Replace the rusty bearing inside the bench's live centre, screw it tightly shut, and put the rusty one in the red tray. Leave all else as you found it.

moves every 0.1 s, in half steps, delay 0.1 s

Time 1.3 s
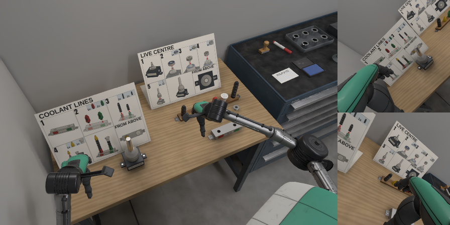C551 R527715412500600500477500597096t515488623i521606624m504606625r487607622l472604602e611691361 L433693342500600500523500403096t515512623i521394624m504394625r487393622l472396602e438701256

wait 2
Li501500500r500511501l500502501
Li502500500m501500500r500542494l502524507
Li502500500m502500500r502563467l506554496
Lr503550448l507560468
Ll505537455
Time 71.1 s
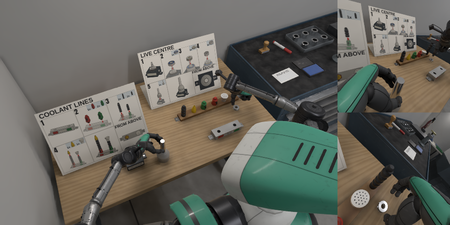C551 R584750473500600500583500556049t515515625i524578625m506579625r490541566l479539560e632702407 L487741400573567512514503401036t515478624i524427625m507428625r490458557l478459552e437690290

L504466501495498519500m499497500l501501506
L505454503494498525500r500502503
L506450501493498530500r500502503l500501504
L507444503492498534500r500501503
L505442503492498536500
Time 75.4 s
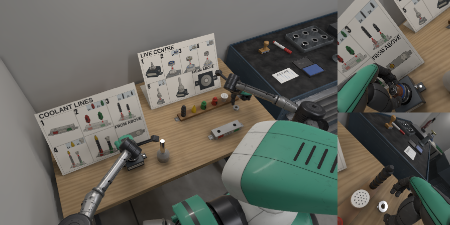C551 R584750473500600500583500556049t515515625i524578625m506579625r490541566l479539560e632701407 L455746396500600500542500409024t515473624i524434625m506435625r490460564l479461558e437682294

L502484500i497522492r500500497
L502470500t504464484i498521493r500500497l501499498
L500458500t504467486i498519493m500517492r500500497l500499498
L495450493500504502500t503471489i497516495m500515494l500500498
L485448482500510502500t502475492i497514496m500513495r500499497l500500498
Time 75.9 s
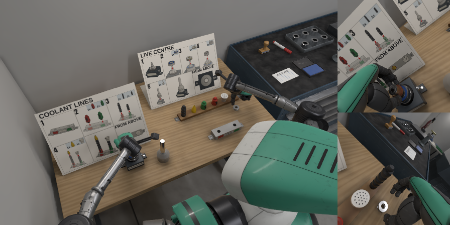C551 R584750473500600500583500556049t515515625i524578625m506579625r490541566l479539560e632701407 L455740396500600500542500409023t516473624i525435625m506435625r490460560l479460554e437680293

L472460467500520500500t501478493i497512496m499512495l500499498
L458484449498528500500t501481494i498511497m499511496
L447504434498534500500t501482495m500509497r499499499l500499499
L445512431500538500500t501483495i498510497r499499499l500499499
L445514431500538498500t501480494i498512496m500510496
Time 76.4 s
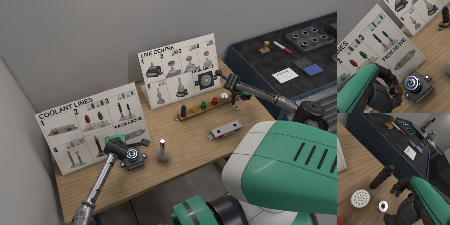C551 R584750473500600500583500556049t515515625i524578625m506579625r490541566l479539560e632701407 L446735385499600500521500402024t515474624i524434625m506435625r490459557l479459552e439681275

L445514433500538500500t502478493m500511496r500499499e521516437
L453528441498532500500t502474491i498514495m500513494e520514454
L464550456498524500500t502472490i497515495m500514494r500499499e513512473
L479564475500514500500t502471490
L492572487t502470489i497516495
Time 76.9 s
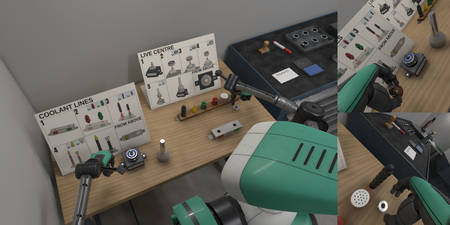C551 R584750473500600500583500556049t515515625i524578625m506579625r490541566l479539560e632702407 L434743371500600500494500400024t515473624i524435625m507435625r490458556l478458551e443684265

L499566496500502500500t503471489i498515495
L502558500t502472490m499513495
L502548500t502474491i498514495m499512495
L502540500t502475492i497514496
L500532500t502477492i498513496m500511495
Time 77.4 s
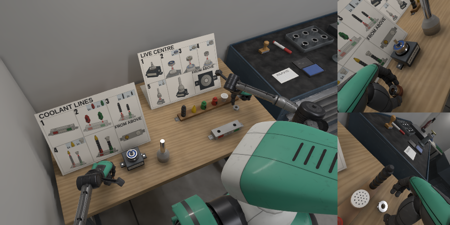C551 R584750473500600500583500556049t515515625i524578625m506579625r490541566l479539560e632702407 L434758370500600500493500400023t516473624i524435625m506435625r490457556l478458551e442685268

L500524500500500500500t501477493i498512496m500511496
L500514500t501478493
Lm500510496
L500500500
hold
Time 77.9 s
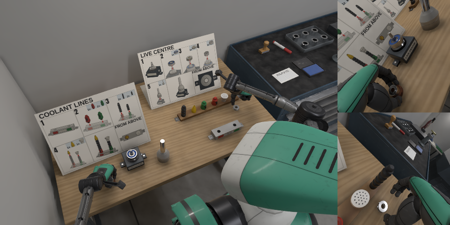C551 R584750473500600500583500556049t515515625i524578625m506579625r490541566l479539560e632702407 L433763370500600500493500400024t515473624i524435625m506435625r490457556l478458551e441685269

hold
R502510500 L500500498500502500500t501488497i499506498m500506498
R504520499 Lt500501500i500501500m500501500
R504530497 L500498500500504500500i500499500m500499500
R502530498 Lt500501500i500498500m500498500
R500528500 L500496500500504500500t500501500i500498500m500497500
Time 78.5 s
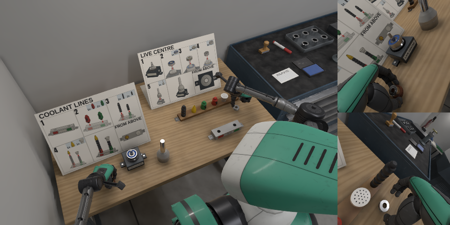C551 R585755472500600500583500556049t515515625i524578625m506579625r490541566l479539560e632703406 L433762370500600500491500400028t516476624i525433625m506433626r490457556l478458551e441685269

R500522500 L500494500t500502500i500497500m500497500
R500512500 L500486500t500507500i500492500m500492500r500500503l500500502
L500476500t500507500i499492500m500491500r500501504l500501503
L500464500500498500500i499494500r500502507l501502506
L502456500500496500500
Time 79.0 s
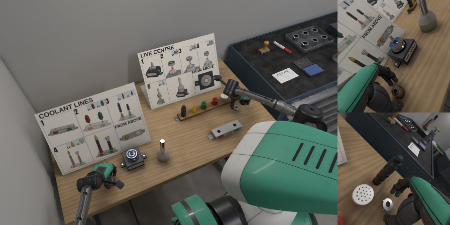C551 R585758473500600500583500556049t515515625i524578625m506579625r490541566l479539560e632705406 L433758370500600500490500400044t515483624i524424625m506423626r490459560l478460555e442685268

L502454500500496500500r500500503l500500503
L500458500500496500500m501500500r500500502l500500502
L500474500r500500502
hold
L500498500r500500502l500500501
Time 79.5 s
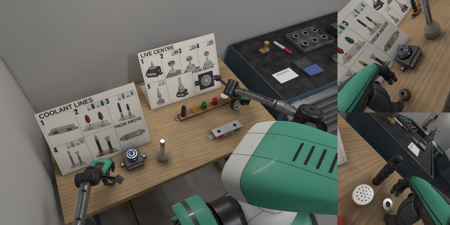C551 R585758473500600500583500556049t515515625i524578625m506579625r490541566l479539560e632705406 L434750370500600500493500400046t515484624i524423625m507423626r490459565l478460559e443684265

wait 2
R500502500
R498506498
R498510498
R498510498
R500510500
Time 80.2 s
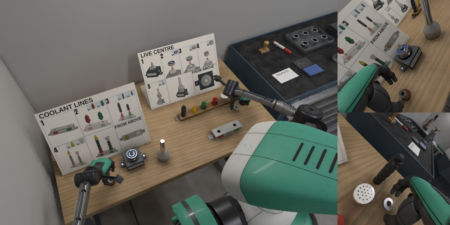C551 R585760472500600500583500556049t515515625i524578625m506579625r490541566l479539560e631705406 L434750370500600500493500400046t515484624i524423625m507423626r490459566l478460559e443684266

R500510500
R500512500
R500512500
R500510500
R502510500
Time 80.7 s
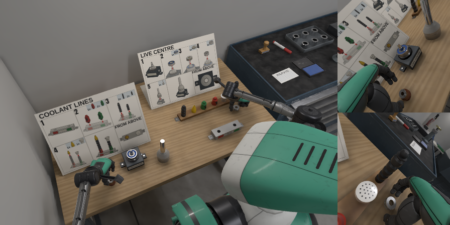C551 R584762473500600500583500556049t515515625i524578625m506579625r490541566l479539560e631706406 L434750370500600500493500400046t515484624i524423625m507423626r490459566l478460559e443684266

R500510500
R500510500
R500500500
hold
hold
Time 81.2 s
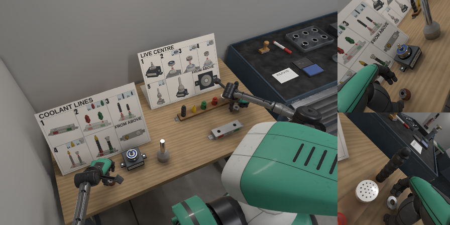C551 R584763472500600500583500556049t515515624i524579625m506579625r490541566l479539560e631707406 L434750370500600500493500400046t515484624i524423625m507423626r490459566l478460559e443684266

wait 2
Rt501500500i500501501
Rt500507500i500495501m500495501
Rt500513500i500489500m500489500
Rt500512500i500487500m500488500
Rt501506499i500495499m500497499
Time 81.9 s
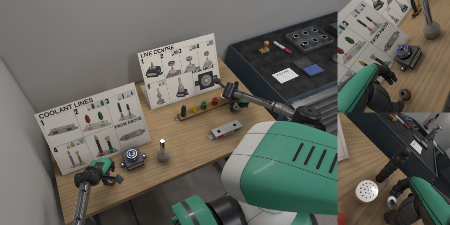C551 R585763473500600500583500556033t515524625i524572626m506571625r490541566l479539560e631707406 L434750370500600500493500400046t515484624i524423625m507423626r490459566l478460559e443684266

Rt502521494i499488497m500490497r500500497l500500498
Rt504534486i498482494m500484493l501500497
R500490498t504536484i497479493m499481492r500500497
R500472498i497479493m499481492r500500497l501501497
R500450500
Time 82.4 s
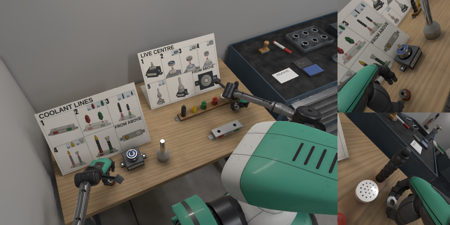C551 R584762472500600500582500557023t516530624i524568625m505567624r490540563l479539557e631706406 L434750370500600500493500400046t515484624i524423625m507423626r490459566l478460559e443684266

R500432500t503535484r500500497l500500498
R500416500t503534485m500483493r500500497l500500498
R500400500t503533486i497481494l500500498
R493396495500496500500t502531487i497482494m500484494r500501497l500501498e500460510
R477396488500488500500t502530487i497483494m500485494l500501498e496460511
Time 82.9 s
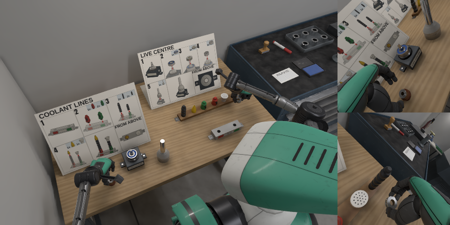C551 R584742472500600500582500557022t516529624i524567625m505567624r491540559l479540553e632699408 L434750370500600500493500400046t515484624i524423625m507423626r490459566l478460559e443684266

R459416475500480498500t502528489i498484495e490468510
R441452464500470498500t502527489m501486494r499501499l500501499
R429480456500464500500l500501499
R425494455498462500500t502526490i497485496m500486495r499501499
R425496455498462500500
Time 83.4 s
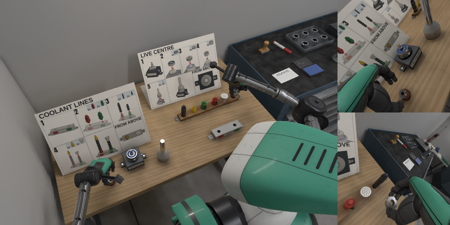C551 R571728465500600500568500574023t515529624i525567625m507567625r490542556l478542551e629696409 L434750370500600500493500400046t515484624i524423625m507423626r490459566l478460559e443684266

R425496455500462500500m499487495r500501499
R424494453500460502500t502526490e479496506
R427494454500462500500t502525491i498486495
R427494454500462500500t501524491
R427496454498462500500
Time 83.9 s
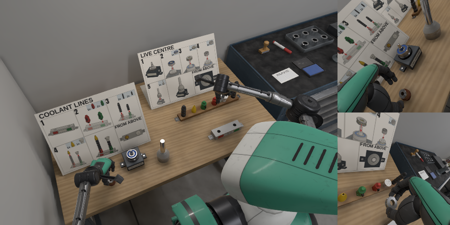C551 R552727453501600500539499592023t515529624i524567625m505567625r490543556l478542551e623696411 L434750370500600500493500400046t515484624i524423625m507423626r490459566l478460559e443684265

R425496455498460502500
R427496454500462502500t502527490i498485495m500486494
R427496454500462502500t503528489e466496502
R427494454500462500500e464494502
R427494454500462500500e460496501
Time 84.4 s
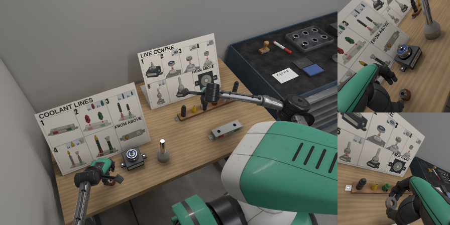C551 R533726442500600500507500600023t515529624i524567625m505567625r490543556l478542551e614695412 L434750370500600500493500400046t515484624i524423625m507423626r490459566l478460559e443684266

R427498454498462500500e462498501
R425496455498462502500
R427496454500462502500
R427494454500462502500
R427494456500462500500
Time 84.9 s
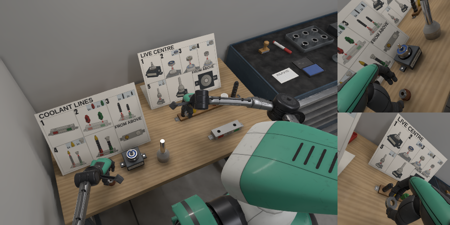C551 R514725431501600500473500596023t515529624i524567625m505567625r490543556l478542551e603695411 L434750370500600500493500400046t515484624i524423625m507423626r490459566l478460559e443684266

R427494456500462500500
R427496454500462500500
R427496454500462502500e456492492
R425496455498460502500e455490490
R427494454498462502500
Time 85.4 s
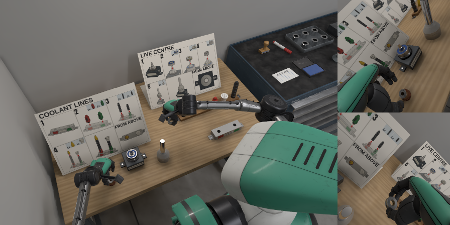C551 R495724420501600500443500582023t515529624i524567625m505567625r490543556l478542551e591694409 L434750370500600500493500400046t515484624i524423625m507423626r490459566l478460559e443684266

R427494454500462502500
R427496454500462502500
R427496454500462502500
R427496454500462502500
R427496454500462502500e446484473
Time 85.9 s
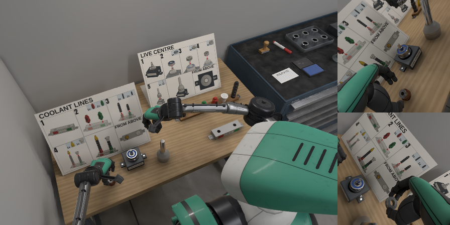C551 R476723409501600500419501559023t515529624i524567625m505567625r490543556l478542551e578693404 L434750370500600500493500400046t515484624i524423625m507423626r490459566l478460559e443684266

R427496454500462500500e446468471
R427494454500462500500e448456469
R432508460498466502500e452464468
R443530468498472502500e462476470
R464550480500480502500e476490480
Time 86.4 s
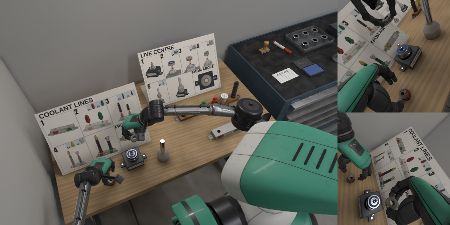C551 R458724398501600500405501530023t515529624i524567625m505567625r490543556l478542551e564685396 L434750370500600500493500400046t515484624i524423625m507423626r490459566l478460559e443684266

R484558491e490504492
R498554500e500516500
R502544502e504518501
R502528502
R500514500t504528489i497484495m500485493
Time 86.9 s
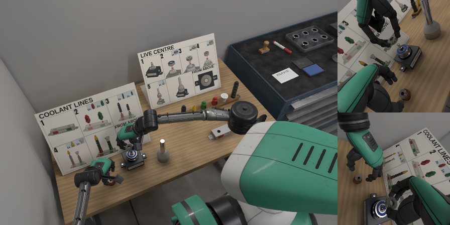C551 R455737396501600500403501524023t515529624i524567625m505567625r490543556l478542551e563687395 L434750370500600500493500400046t515484624i524423625m507423626r490459566l478460559e443684265

hold
hold
R502498500t502530488
Ri498483495m500485494
hold
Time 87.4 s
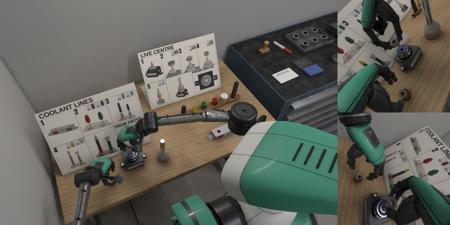C551 R455738396500600500403500524023t516529624i524567625m506566624r490543556l478542551e563688395 L434750370500600500493500400046t515484624i524423625m507423626r490459566l478460559e443684266

hold
hold
R500502502t502528489i497485495m500486494
R503504504t502527490
R505508503t502526490
